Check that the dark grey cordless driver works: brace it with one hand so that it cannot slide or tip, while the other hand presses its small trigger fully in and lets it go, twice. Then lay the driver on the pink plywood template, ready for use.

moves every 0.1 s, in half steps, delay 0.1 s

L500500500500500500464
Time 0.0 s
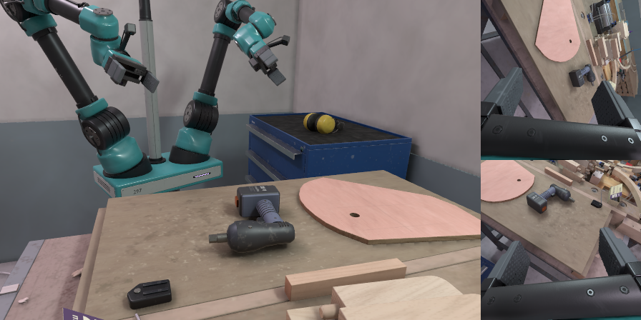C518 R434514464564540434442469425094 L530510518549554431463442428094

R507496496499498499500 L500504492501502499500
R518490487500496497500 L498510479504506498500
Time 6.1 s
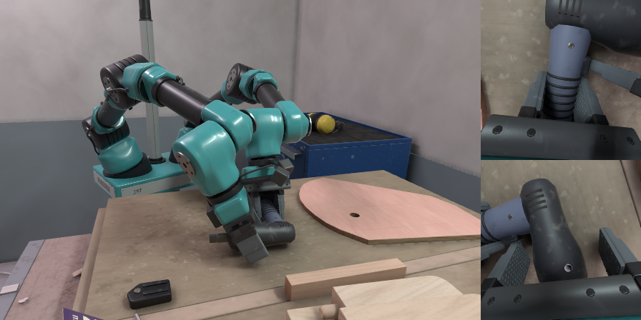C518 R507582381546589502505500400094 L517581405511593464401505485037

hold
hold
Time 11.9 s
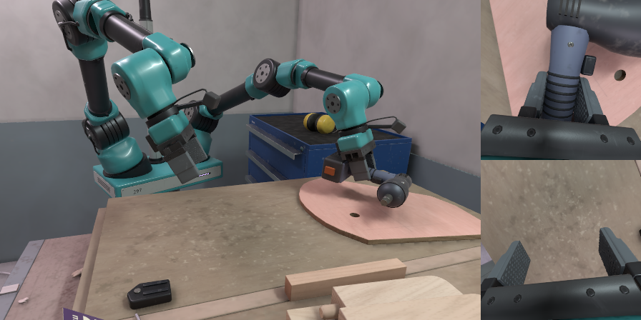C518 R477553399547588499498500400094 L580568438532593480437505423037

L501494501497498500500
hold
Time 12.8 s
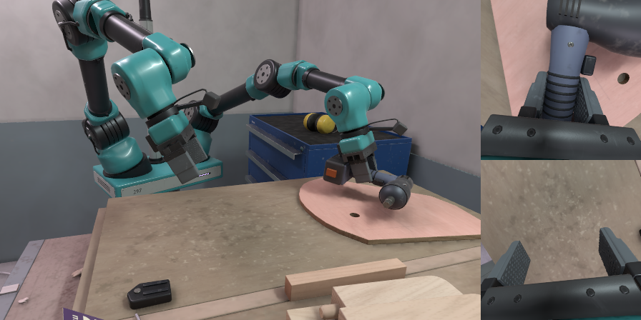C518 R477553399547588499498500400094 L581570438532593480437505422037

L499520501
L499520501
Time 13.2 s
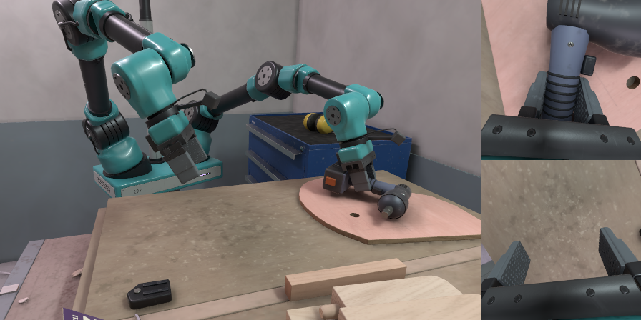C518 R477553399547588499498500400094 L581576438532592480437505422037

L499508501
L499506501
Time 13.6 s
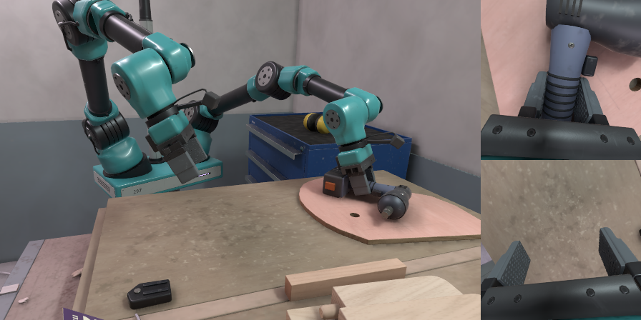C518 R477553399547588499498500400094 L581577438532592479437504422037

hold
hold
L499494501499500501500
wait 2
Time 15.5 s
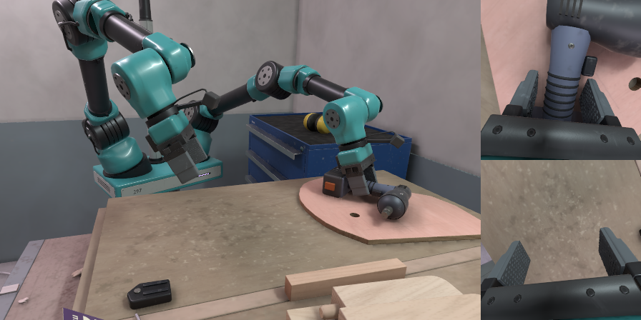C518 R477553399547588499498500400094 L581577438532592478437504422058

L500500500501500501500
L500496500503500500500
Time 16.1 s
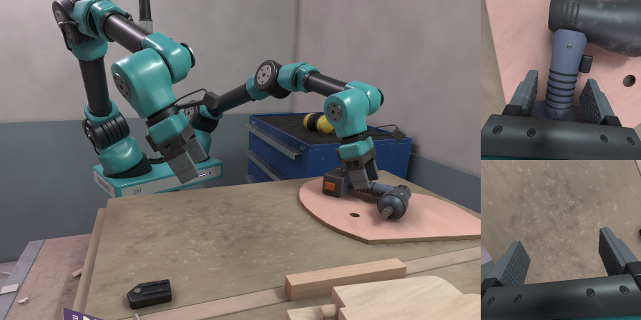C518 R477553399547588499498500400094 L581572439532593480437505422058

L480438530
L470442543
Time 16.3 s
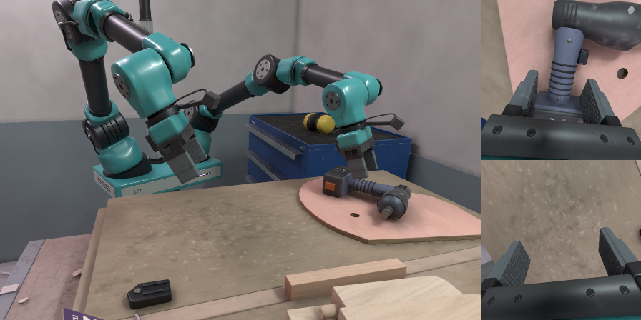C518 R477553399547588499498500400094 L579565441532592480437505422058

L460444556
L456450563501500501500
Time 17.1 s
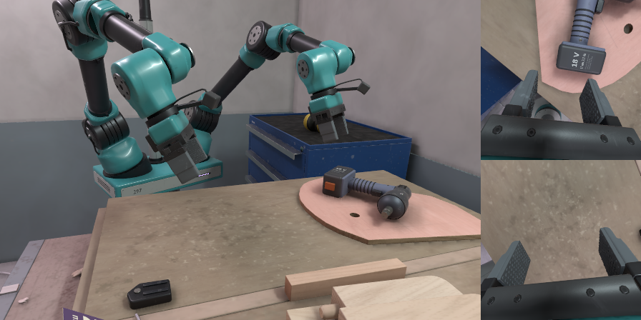C518 R477553399547588499498500400094 L565548461532593480437505423058

hold
hold
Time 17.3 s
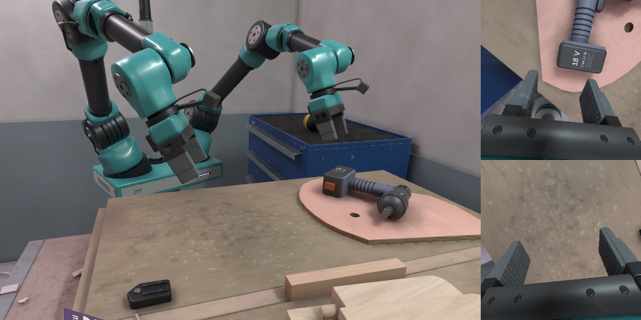C518 R477553399547588499498500400094 L565548461532593480437505423058

hold
hold
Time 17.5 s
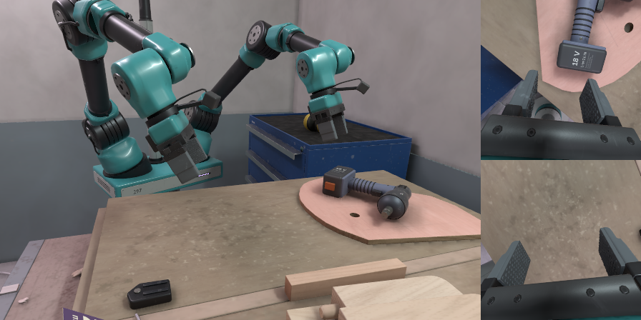C518 R477553399547588499498500400094 L565548461532593480437505423058

hold
hold
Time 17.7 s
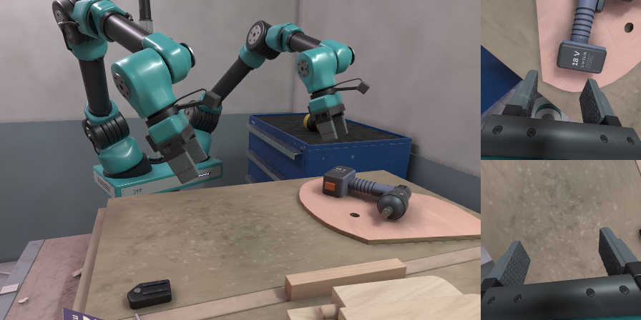C518 R477553399547588499498500400094 L565548461532593480437505423058

hold
hold
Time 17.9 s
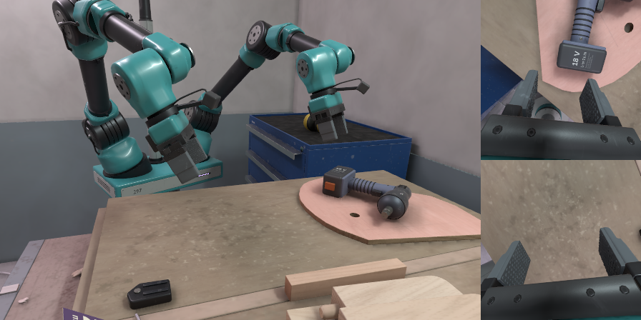C518 R477553399547588499498500400094 L565548461532593480437505423058

done
